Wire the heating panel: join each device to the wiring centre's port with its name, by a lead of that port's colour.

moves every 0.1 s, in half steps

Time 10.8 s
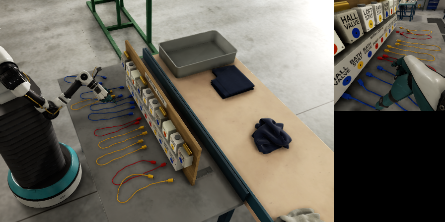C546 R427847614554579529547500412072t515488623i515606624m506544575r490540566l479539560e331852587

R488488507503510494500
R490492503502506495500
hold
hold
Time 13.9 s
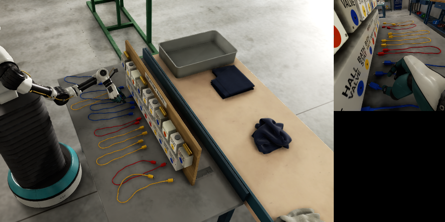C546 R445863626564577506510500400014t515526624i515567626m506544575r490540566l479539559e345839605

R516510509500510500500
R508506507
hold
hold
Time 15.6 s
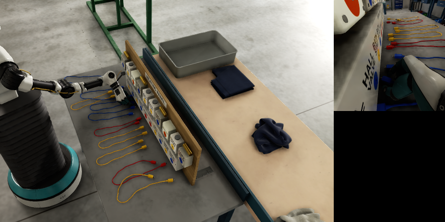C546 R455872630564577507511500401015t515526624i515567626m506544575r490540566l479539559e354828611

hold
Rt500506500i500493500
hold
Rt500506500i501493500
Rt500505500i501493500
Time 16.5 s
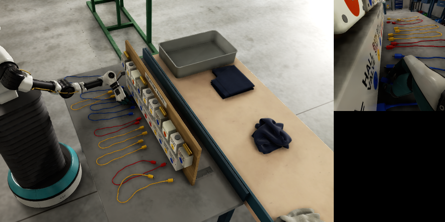C546 R455872630564577507511500401004t515532625i516558626m506544573r490540566l478539559e354828611

Rt502524491i504479490m500500497l501501497
Ri503478490m500500497r500500497l501501498
Rt503522492m500500497r500500497l501500498
Rt505522492m500500497r500500497l500500498
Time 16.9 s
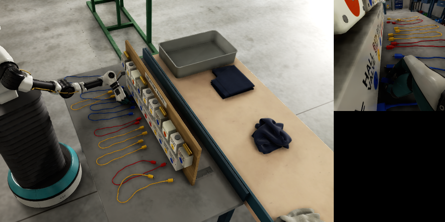C546 R455872630564577507511500401002t513533624i516557625m506544569r490540562l479540556e354828611

Rm500500497r500500497l500500498
R495494498
R483488494m500500497r500501497l500501498
R467478486
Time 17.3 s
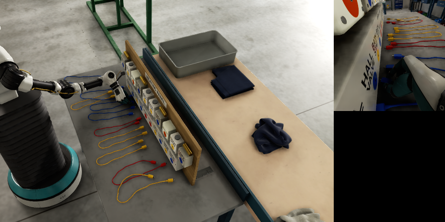C546 R454871629564577507511500401003t514533624i516557625m506544566r491540559l479540553e353829610

R451464477499498498500m500500497l500501498
R444446474501496497500t505523491m500501498r499501499
R450420475502490495500
R463398482501484493500
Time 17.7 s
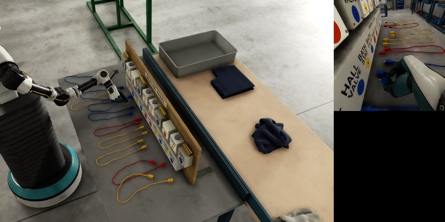C546 R445862625564576510514501401003t515533624i516557625m506545564r490541557l478541551e344840604

R477386487501482490500t504523492m500500499r500501499
R487382493501480490500
R492382493502480492500
R491382496502478492500
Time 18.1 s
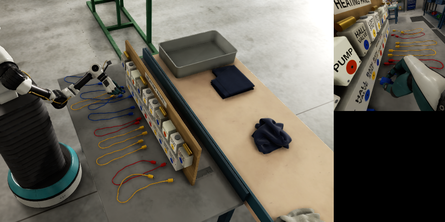C546 R442839623567572520528501404003t515533624i516557625m506545563r490542556l478541551e342842601

R491382496501480490500
R490382499503482489500
R490382503503484489500
R490382508505488488500
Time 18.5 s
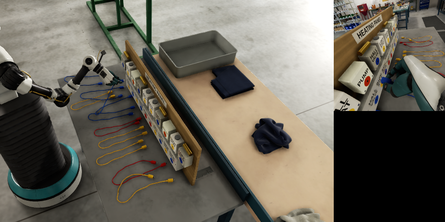C546 R441817623568567530540500408003t515533624i516557625m506545563r490542556l478541551e347839603

R493382513506494485500
R494384517506498485500
R493386520506500485500
R491386521507500484500
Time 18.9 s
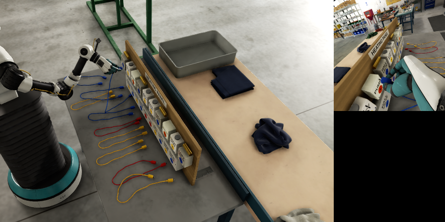C546 R440794626573559534543500410003t515533624i516557625m506545563r490542556l478541551e352830611

R493384520507500484500
R494386522507500484500
R494386522506500483500
R492386523506500483500
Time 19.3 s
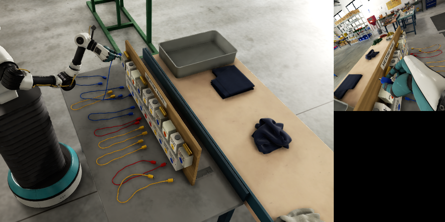C546 R440772631579550537543500410003t515533624i516557625m506545563r490542556l478541551e355818620

R491384521507500484500
R493384520507500484500
R494384519507498484500
R498386513506498483500
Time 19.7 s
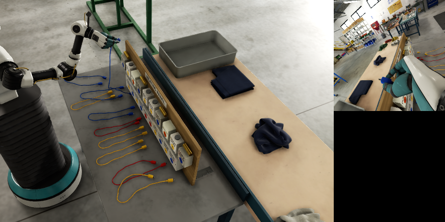C546 R439749635583539539543500410003t515533624i516557625m506545563r490542556l478541551e358803627

R505390493507500484500
R516396471507500484500
R528410443505500488500
R538426424504500491500
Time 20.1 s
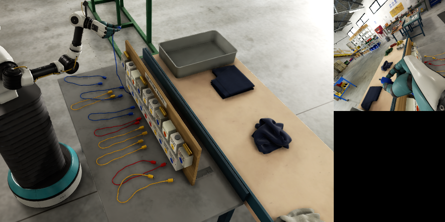C546 R443729630586530541543500410003t515533624i516557625m506545563r490542556l478541551e365790625

R540438412505500493500
R541444409502500492500
R541444409502500492500t504524490i504479491r500501500
R541440409502500492500
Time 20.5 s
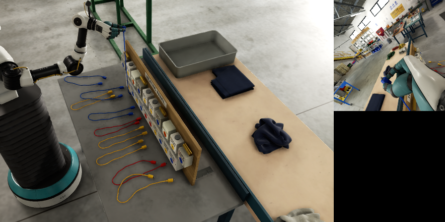C546 R453719613587525542543500410003t514533624i516557625m506545563r490542556l478541551e375783613

R537434406504500491500
R538446411503500494500t501514494i503485493
R537452418503500494500
R534458429502500495500t499498503i499502503m500499512r500497510l501498508
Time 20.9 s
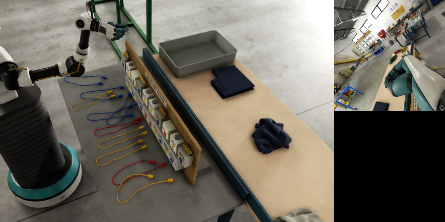C546 R461708595588520542543500410000t515541622i517550623m506545563r490543556l478541551e382774601

R526464444
R518472458501500497500t500501502i500500501
R506482478t500503500l500500502
R498490492501502497500t501511496i502488496m500500499r500501499l500500499
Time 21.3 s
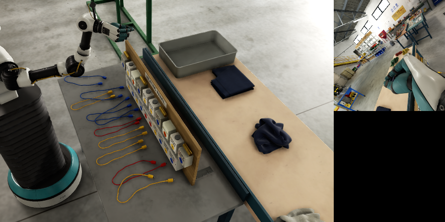C546 R466702586589518543543500410000t515539625i517552626m506544574r490540566l479539559e384769595

R496496500t502519492i503480492m500500497r500500497l500500497
Rt502515495i503484494r500500497l501500497
R496496500t501508497i501492497m500500497r500500498
R483498494t501504498i500498499m500500499
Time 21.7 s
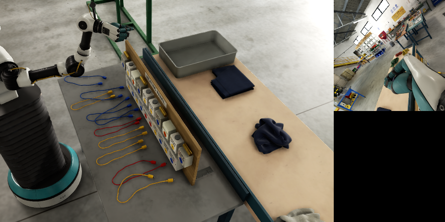C546 R466702586589517542543500410000t514540624i517549625m506544571r490540563l479539556e384769595

R468504488t501494499i499510501m500500501r500500501l500500501
R463528491497500504500t501487500i498518501m500500503r500500502l500500502
R468556500496500509500t501486500i498520501m500500503
R478584510495500512500t500490500i499515499r500500502l500500502
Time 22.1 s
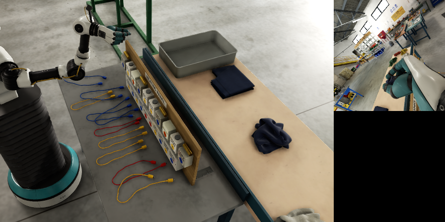C546 R461708584589520542543500410010t515528624i516563626m506544573r490540565l479539558e384776593

R485600515495500512500t500496500i499506499l500500502
R489608517493500513500i499502500
R487610518494500515500
R486606517494500515500t500501500
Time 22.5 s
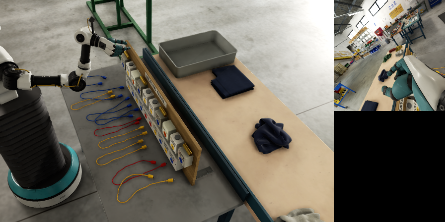C546 R459730587587529541542500409017t515524624i515569626m506544574r490540566l479539560e384793588

R486606517494500515500
R489608517493502513500
R490608519493502513500
R490608519494500515500
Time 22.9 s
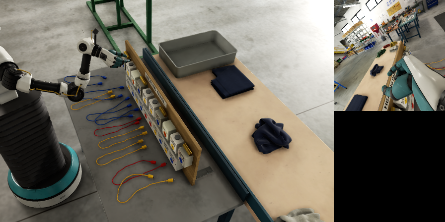C546 R457752590584538538541500409016t515525624i515570626m506544574r490540566l479539560e379809583

R490606519494500515500
R489608517494500515500
R487608518493500513500
R489608517494500515500
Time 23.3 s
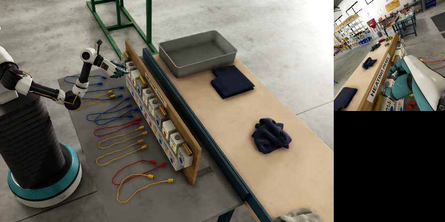C546 R455775594580547536541500409016t515525624i515570626m506544574r490540566l479539560e373822578

R490608519494500515500
R489606517493500513500
R489608517493500513500
R489608517493502513500
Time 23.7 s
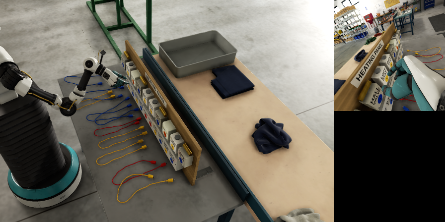C546 R453797597575556534541500409016t515525624i515570626m506544574r490540566l479539560e364833576

R490608519494502515500
R490608519494500515500
R490608519494500515500
R489608517493500513500
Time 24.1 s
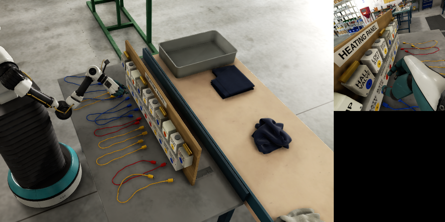C546 R452820601570565531541500409016t515525624i515570626m506544574r490540566l479539560e356840576

R489608517493500513500
R489608517493502513500
R492608518495502512500
R495606521495504512500
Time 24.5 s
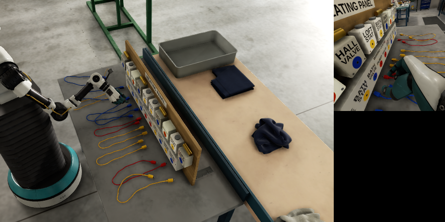C546 R450843604564572527540500408016t515525624i515570626m506544574r490540566l479539560e348846578

R504604523495506512500
R516586525496512509500
R530564525498516505500
R532536521501516502500
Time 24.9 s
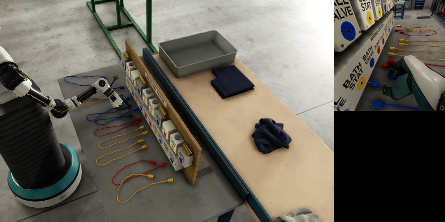C546 R453861608561576521533500406016t515525624i515570626m506544574r490540566l479539560e347845586

R525522516500514500500
R514506508
R504500503500504500500
R497496499
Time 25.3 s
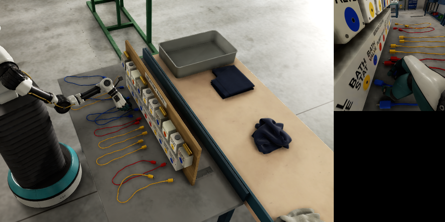C546 R457865610562577517527500404016t515525624i515570626m506544574r490540566l479539560e350841590

hold
hold
R510502506500498500500
R522510511500496500500
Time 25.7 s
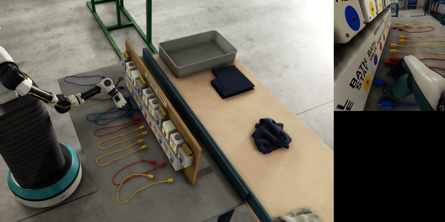C546 R459865611562577517527500404016t515525624i515570626m506544574r490540566l479539560e351841591

R528520514500494500500
R526528513
R518524508
R509516504
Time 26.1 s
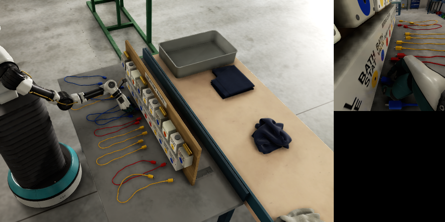C546 R464871613561577519529500404016t515525624i515570626m506544574r490540566l479539560e354837594

hold
hold
hold
Rt500504500i500494500
hold
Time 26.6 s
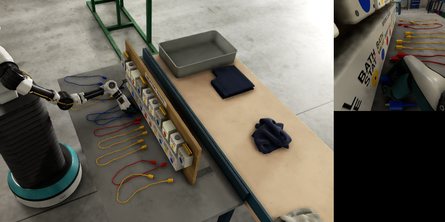C546 R464871613561577519529500404015t515526624i515568626m506544574r490540566l479539560e354837594

Rt500504500i500494499
Rt500504500i501494500
Ri501495500
Rt500503500i501495500
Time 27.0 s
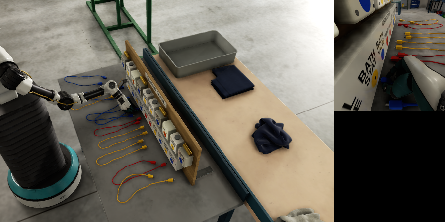C546 R464871613561577519529500404006t515531624i516561626m506544574r490540566l479539560e354837594

Rt500504500i501494500
Rt500503499i500495498
Rt501512496i502487495m500500498r500500498l500500498
Rt502520493i503480491m500500497r500500497
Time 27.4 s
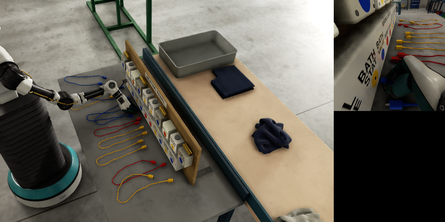C546 R464871613561577519529500404004t515532624i516558625m506544574r490540565l479539559e354837594

Rt502522492i504479491m500500497l501500497
Rt502522492i504478491m500500497r500500497
Rm500500497r500500497l501500497
Rm500500497r500500497
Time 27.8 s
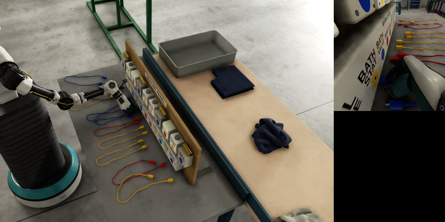C546 R464871613561577519529500404003t515533624i517557626m506544569r490540562l480539556e354837594

Rt503522492m500500497r500500497l500500498
R495494498m500500497r500500497l500500498
R482488492
R466480484m500500497r499501498l500501498
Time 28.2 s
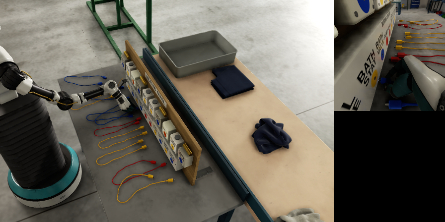C546 R463871613561577519529500404003t515533624i517557626m507544566r491540558l479539553e354838593

R451466477499498498500
R442450473501498497500
R447424474502496495500t504522492m500501498r500501499l500501499
R463402482503494494500
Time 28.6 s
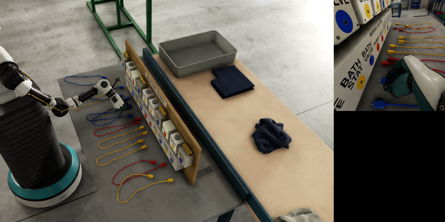C546 R453862608562576520531500405003t515533624i517557626m507544563r490541557l479541552e347845585

R478386489502492492500
R485382494502490492500r500502499l500501499
R489382497502490492500
R491382496502490492500
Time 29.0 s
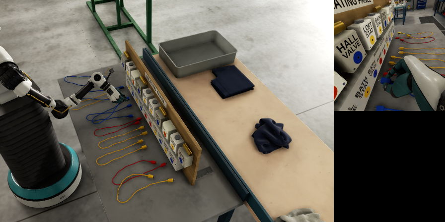C546 R450840606565572526537500407003t515533624i517557626m507545562r490543556l478542551e349844582

R489382497504492491500
R490384499504492491500
R490382503503494489500
R490382508505494488500
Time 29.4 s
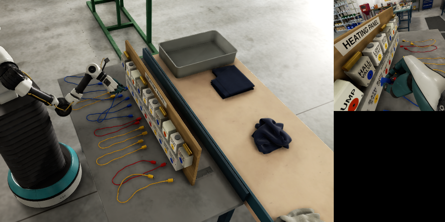C546 R449817606568567531542500409003t515533624i517557626m507545562r490543556l478542551e355840584

R492384514507496487500
R493384516506498485500
R493384520506500485500
R491384521507500484500
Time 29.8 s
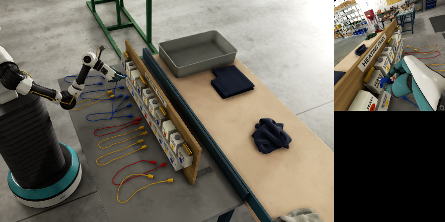C546 R448795609573559535544500410003t515533624i517557626m507545562r490543556l478542551e361831592

R492386523507500484500
R494386522507500484500
R494384522507500484500
R493386520507500484500
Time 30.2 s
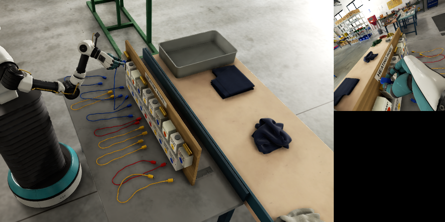C546 R447772614578550538544500410003t515533624i517557626m507545562r490543556l478542551e366820604

R491384521506500483500t505522492
R493386520506500483500
R493386520507500484500
R495388516507500484500
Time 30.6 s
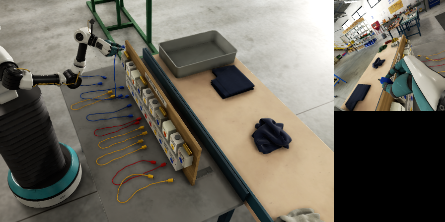C546 R447750618583539540543500410003t517533624i517557626m507545562r490543556l478542551e369806613

R504388498507500484500
R514394476506500485500
R527408446505500488500
R536424428504500491500
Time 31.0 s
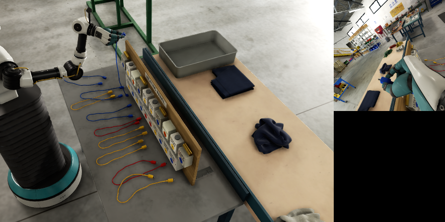C546 R450729614586530541543500410003t517533624i517557626m507545562r490543556l478542551e374791613

R540436414504500491500
R540440412504500491500
R540444412503500494500
R542442411503500494500t502522491
